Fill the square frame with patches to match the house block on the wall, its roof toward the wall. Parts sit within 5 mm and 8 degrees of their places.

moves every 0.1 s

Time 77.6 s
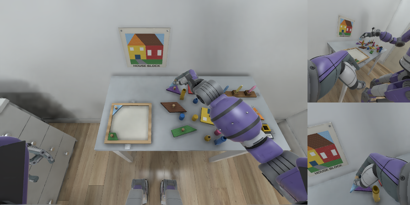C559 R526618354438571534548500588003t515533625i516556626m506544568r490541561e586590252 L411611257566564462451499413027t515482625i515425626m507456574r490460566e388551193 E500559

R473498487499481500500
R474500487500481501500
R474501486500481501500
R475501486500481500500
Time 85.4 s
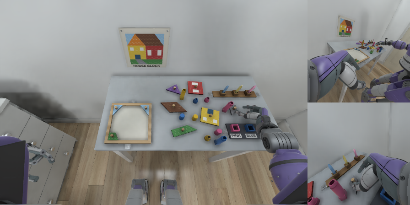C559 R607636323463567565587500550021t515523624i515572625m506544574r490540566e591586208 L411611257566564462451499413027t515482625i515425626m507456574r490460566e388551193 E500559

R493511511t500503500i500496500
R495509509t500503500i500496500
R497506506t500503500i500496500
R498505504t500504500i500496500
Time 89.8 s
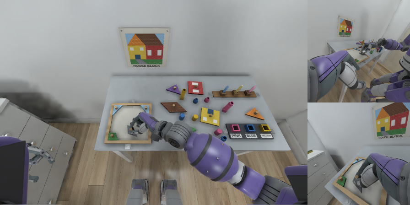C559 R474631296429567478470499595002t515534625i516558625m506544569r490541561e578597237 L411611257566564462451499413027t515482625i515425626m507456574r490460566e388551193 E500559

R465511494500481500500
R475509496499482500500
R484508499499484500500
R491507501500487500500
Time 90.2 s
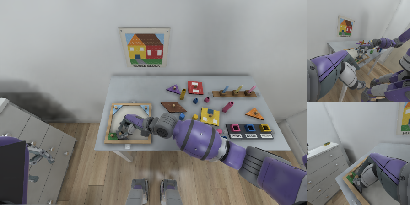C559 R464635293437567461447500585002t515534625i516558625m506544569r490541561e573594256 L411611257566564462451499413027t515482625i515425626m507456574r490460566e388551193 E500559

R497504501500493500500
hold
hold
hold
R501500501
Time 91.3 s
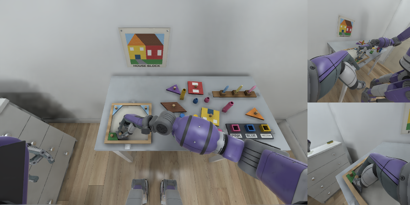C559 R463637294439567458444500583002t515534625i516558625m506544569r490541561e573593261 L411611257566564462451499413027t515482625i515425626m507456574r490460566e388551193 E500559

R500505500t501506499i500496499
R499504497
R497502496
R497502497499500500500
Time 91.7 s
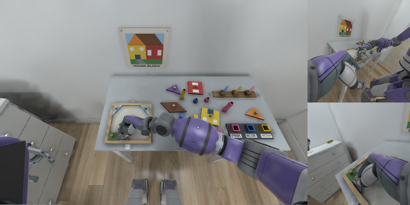C559 R463638293439567458444500583002t515535625i516559626m506544569r490541561e572593261 L411611257566564462451499413027t515482625i515425626m507456574r490460566e388551193 E500559

R499502498
hold
hold
hold
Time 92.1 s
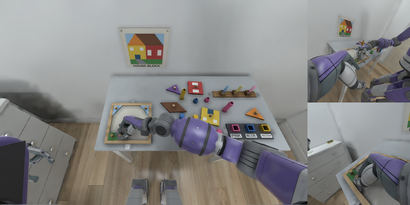C559 R463639293439567458444500583001t515535625i516559626m506544569r490541561e572593261 L411611257566564462451499413027t515482625i515425626m507456574r490460566e388551193 E500559

Re503495509
Re506488521
Re506484527
Re504483526
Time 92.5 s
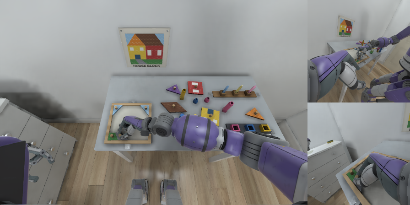C559 R463639293439567458444500583001t515535625i516559626m506544569r490541561e574589268 L411611257566564462451499413027t515482625i515425626m507456574r490460566e388551193 E500559

Re502483524
Re500485522
Re499486520
Re498488517
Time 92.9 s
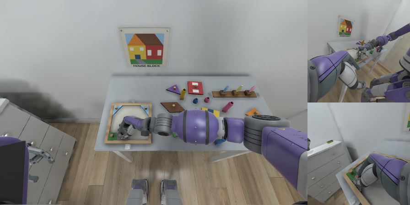C559 R463639293439567458444500583001t515535625i516559626m506544569r490541561e575582277 L411611257566564462451499413027t515482625i515425626m507456574r490460566e388551193 E500559

Re497489515
Re497490513
Re496490512
Re496490511
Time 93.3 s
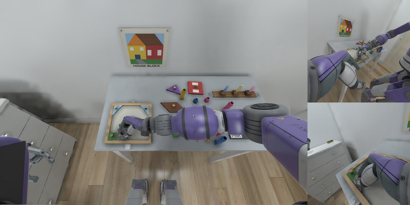C559 R463639293439567458444500583001t515535625i516559626m506544569r490541561e574577283 L411611257566564462451499413027t515482625i515425626m507456574r490460566e388551193 E500559

Re496491511
Rt501503499i501496499e496492510
Rt500501500i500499500
R499500500501500499500t500499500i500501500
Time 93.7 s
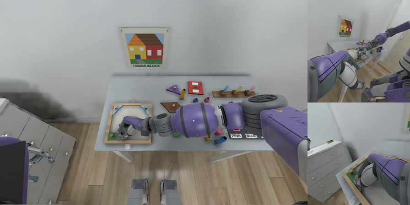C559 R463639293439567458444500583002t515535625i516559626m506544569r490541561e573574287 L411611257566564462451499413027t515482625i515425626m507456574r490460566e388551193 E500559

Rt500499500i500501500
R499499500501500499500t500498500i500502500
R499499500501500499500t500497500i499503500
R500498500t500494500i499506500m500500501r500500501
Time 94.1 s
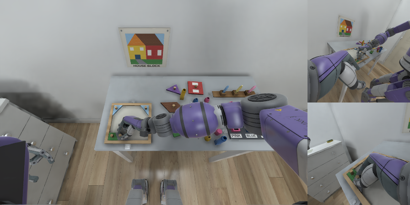C559 R463638293440569459444500583006t515532625i516561626m506544569r490541561e572574287 L411611257566564462451499413027t515482625i515425626m507456574r490460566e388551193 E500559

R501494500499500501500t500490499i499510499m500500502r500499503
R502489500498501502500t500487499i500513499m500499503r500499504
R505488500499505501500t500491500i500509500m500499503
R510489499500510500500m500500502r500500502
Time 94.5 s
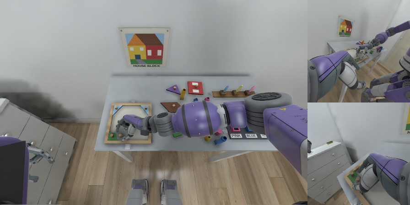C559 R464635293438567460446500584024t515520624i515574625m506543572r490540565e575573287 L411611257566564462451499413027t515482625i515425626m507456574r490460566e388551193 E500559

R514491498500515500500i500501500m500500502e521512477
R518493498500518500500
R520495498500519500500
R523496497501519500500
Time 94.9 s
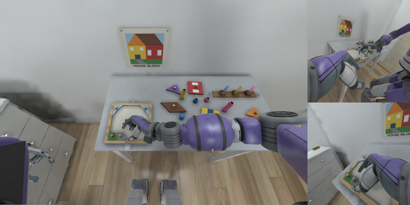C559 R471631292430567476468500595026t515518625i515575625m506543574r490540565e584579275 L411611257566564462451499413027t515482625i515425626m507456574r490460566e388551193 E500559

R525497497501519500500
R526497497500519500500e515508468
R528498497500519499500
R529498497500519499500
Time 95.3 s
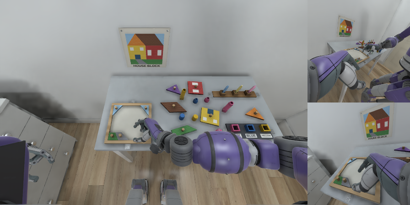C559 R481630292427568495493500600026t515518625i515575625m506543574r490540565e591583260 L411611257567564462451500413027t515482625i515425626m507456574r490460566e388551193 E500559

R531500497500519500500
R531500497500519500500
R531500497500518499500e510500477
R533500497500519499500e509498480
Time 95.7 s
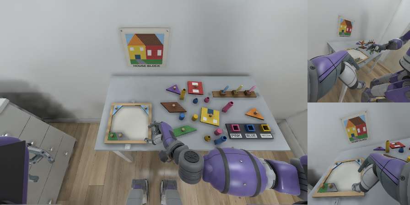C559 R496629292430569518525500597026t515518625i515575625m506543574r490540565e597584248 L411611257566564462451499413027t515482625i515425626m507456574r490460566e388551193 E500559

R532501497500519500500e507499480
R531502497500519500500e505499481
R531502497500519499500
R530502498500518499500
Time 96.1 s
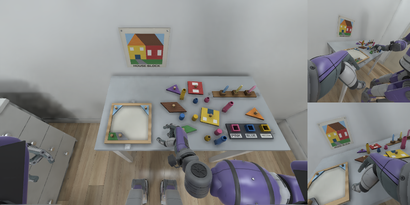C559 R511630291438569537552500586026t515518625i515575625m506543574r490540565e600583239 L411611257566564462451500413027t515482625i515425626m507456574r490460566e388551193 E500559

R529503498500519500500
R527503498500519500500
R526503498500519499500e496504490
R523502498500519499500e494506492
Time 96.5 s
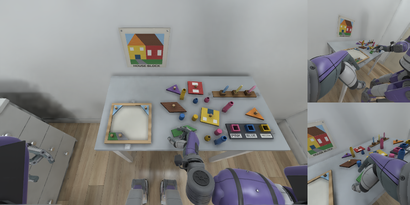C559 R524631291451569553574500568026t515518625i515575625m506543574r490540565e599584233 L411611257566564462451499413027t515482625i515425626m507456574r490460566e388551193 E500559

R521503499499519499500e491508492
R519503499499519500500e489509492
R516503499500519500500e486511492
R512503499500519499500e483512494
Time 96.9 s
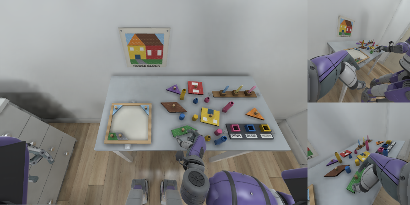C559 R533632291468570564590500544026t515518625i515575625m506543574r490540565e595587229 L411611257566564462451499413027t515482625i515425626m507456574r490460566e388551193 E500559

R509503500499517499500
R506503501499514500500
R503502501500508500500
hold
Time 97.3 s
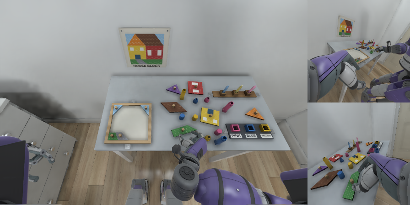C559 R536633291482570569597500526026t515518625i515575625m506543574r490540565e589591228 L411611257566564462451499413027t515482625i515425626m507456574r490460566e388551193 E500559

R500500500
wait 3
R500501501t500502500i500499500
R499505505t500506500i500495500e497502497
R498509510499499500500t500506500e493504494
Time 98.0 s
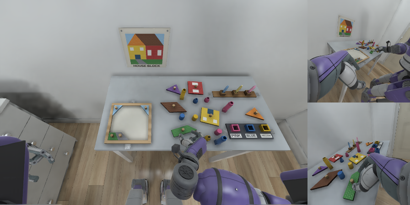C559 R536634292482570569597500526025t515519625i515575625m506543574r490540565e588592228 L411611257566564462451499413027t515482625i515425626m507456574r490460566e388551193 E500559

R497511512t500505500i500495500e490506492
R497512512t500505500i500495500e489506492
R497509509t500505500i500495500e490505494
R498506507t500505500i500495500e493503495
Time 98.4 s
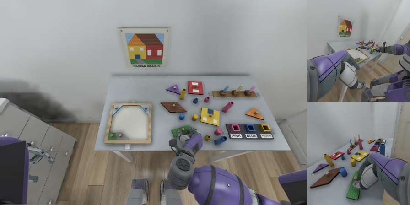C559 R535639297481571568596500526013t515527625i515567626m507543574r490540565e584594225 L411611257566564462451499413027t515482625i515425626m507456574r490460566e388551193 E500559

R499505504t500505500i500495500e494502495
R500503502t500505500i500495500e496501495
Rt500505500i500494500e498501496
Rt500505500i501494500
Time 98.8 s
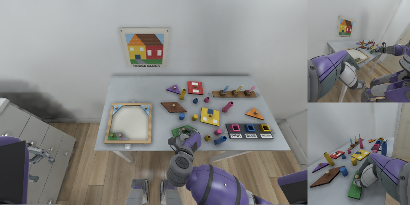C559 R535640298481571568596500526004t515533625i515561626m507543574r490540565e582595223 L411611257566564462451499413027t515482625i515425626m507456574r490460566e388551193 E500559

Rt500505500i501494500
Rt500503499i500497499
Rt500505498i500495498m500500498r500500498
Rt501507498i501494498m500500497r500500497
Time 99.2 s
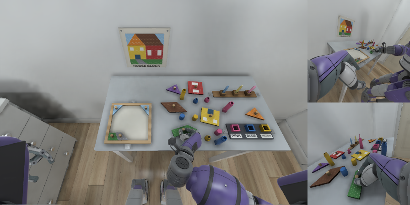C559 R534640298481571568596500526002t515535625i516559626m507543574r490540565e582595223 L411611257566564462451499413027t515482625i515425626m507456574r490460566e388551193 E500559

Rt501508498i501493498m500500497
Rm500500497r500501498e503499508
Re506498515
Re507498515
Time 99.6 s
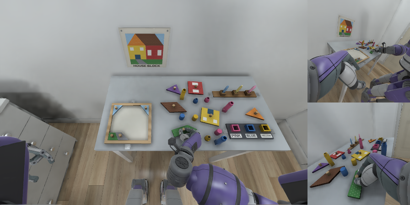C559 R534640298481571568596500526001t515535625i516559626m507543570r490541562e583594226 L411611257566564462451499413027t515482625i515425626m507456574r490460566e388551193 E500559

R500495500
R499488500e499500494
R496482500e496501491
R491480499e494503497
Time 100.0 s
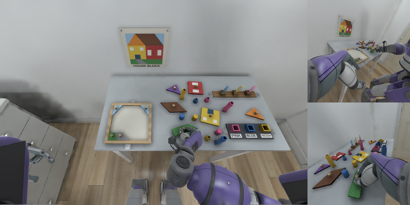C559 R534636298481571568596500527001t515535625i516559626m507543569r490541562e584594226 L411611257566564462451499413027t515482625i515425626m507456574r490460566e388551193 E500559

R482484499500498500500e492505510
R474490498501496500500e490506520
R476495498501491500500e499501522
R483498499500486500500e511494515
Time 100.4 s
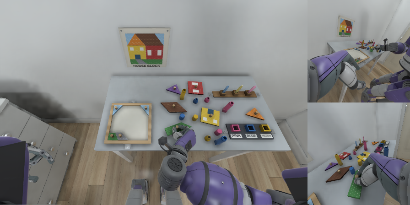C559 R525630297478571567595500531001t515535625i516559626m507543569r490541562e581596232 L411611257566564462451499413027t515482625i515425626m507456574r490460566e388551193 E500559

R488499500500482500500e517491505
R491500500500481500500
R492501500499481500500
R492499501500481500500
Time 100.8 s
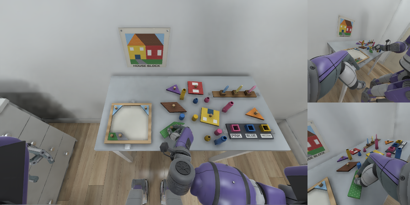C559 R519630297460571558582500557001t515535625i516559626m507543569r490541562e589591235 L411611257566564462451499413027t515482625i515425626m507456574r490460566e388551193 E500559

R493500500500481500500
R493500500500481501500
R493500501500481501500
R492500501500480500500e519483514
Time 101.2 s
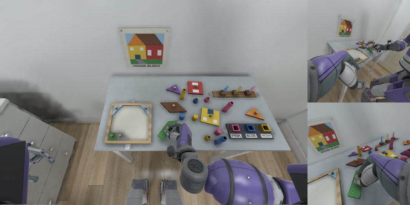C559 R515630297445571544562500578001t515535625i516559626m507543569r490541562e597585238 L411611257566564462451499413027t515482625i515425626m507456574r490460566e388551193 E500559

R492500501500481500500
R492500501500481500500
R492500501500481500500
R492500502500481500500
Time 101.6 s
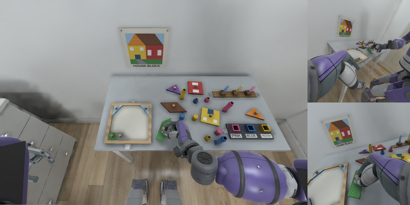C559 R511630296435571526537500593001t515535625i516559626m507543569r490541562e604579243 L411611257566564462451499413027t515482625i515425626m507456574r490460566e388551193 E500559

R492500502499481500500
R492500502499481500500
R491500501500481500500e506487518
R491501501500481500500e504487520
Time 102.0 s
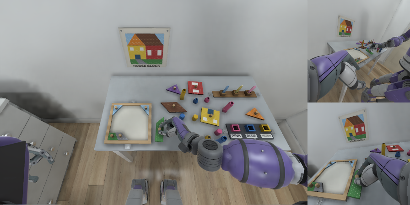C559 R508631296430571509513500599001t515535625i516559626m507543569r490541562e607573250 L411611257566564462451499413027t515482625i515425626m507456574r490460566e388551193 E500559

R491501502500481500500e502488521
R491500502500482500500e500488522
R490500501500481500500
R489500501500481500500
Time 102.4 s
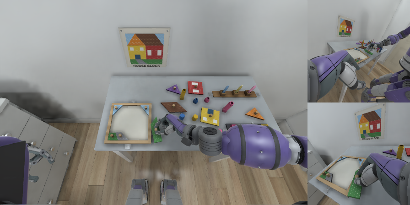C559 R503631296431571487481500598001t515535625i516559626m507543569r490541562e607568259 L411611257566564462451499413027t515482625i515425626m507456574r490460566e388551193 E500559

R489500501499481500500
R490500502499481500500
R491501502500481500500
R490501501500481500500
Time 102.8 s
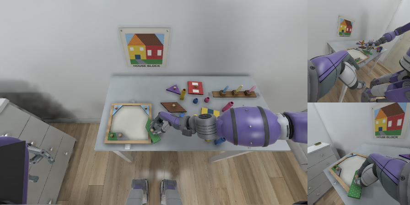C559 R499631296437571468454500589001t515535625i516559626m507543569r490541562e603561274 L411611257566564462451499413027t515482625i515425626m507456574r490460566e388551193 E500559

R489500501500481500500
R490500501500481500500
R490501501500481499500
R490501501500480499500
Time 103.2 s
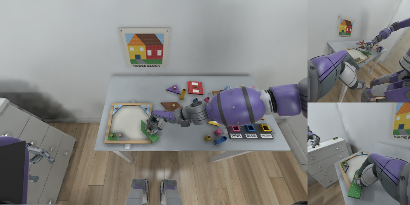C559 R495632295449571451430500572001t515535625i516559626m507543569r490541562e593553289 L411611257566564462451499413027t515482625i515425626m507456574r490460566e388551193 E500559

R491500501500481500500e472487525
R491500501500482500500e472491520
R490501501500481499500e469493519
R490501501500481499500e468494517
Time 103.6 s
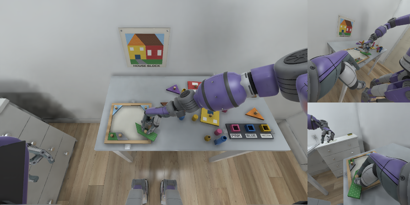C559 R491632295465571439413500549001t515535625i516559626m507543569r490541562e580548299 L411611257566564462451499413027t515482625i515425626m507456574r490460566e388551193 E500559

R490501500500481500500
R489501500500481500500
R488501500500481500500
R487501499500482500500
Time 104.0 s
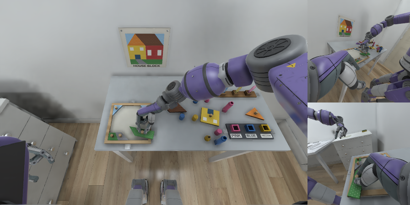C559 R488632295482571432403500526001t515535625i516559626m507543569r490541562e565547304 L411611257566564462451499413027t515482625i515425626m507456574r490460566e388551193 E500559

R485502499500484500500e470509503
R484503499500487500500e475514499
R484506499500493500500e481515497
R485508498e487515495
